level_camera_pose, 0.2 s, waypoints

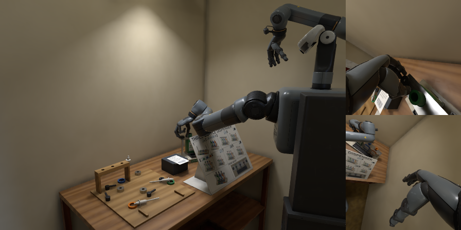R 541 12 1252, 36 92 -18, -11 23 97, 96, tips 17 -13 122, 29 106 123, 6 107 125, -18 107 121. L 62 485 1502, 0 100 0, 99 0 11, 32, tips 17 -22 124, 26 -71 124, 6 -71 124, -13 -40 65. Base. Camera 653, 0 23 97, 100 1 0
R635503563536592482489523597096t500500500i500500500m500500500r500500500 L516621625500600500599500511032t500500500i500500500m500500500r500500500 B500500500

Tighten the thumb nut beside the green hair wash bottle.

L515621625499600499599501511033r500500501
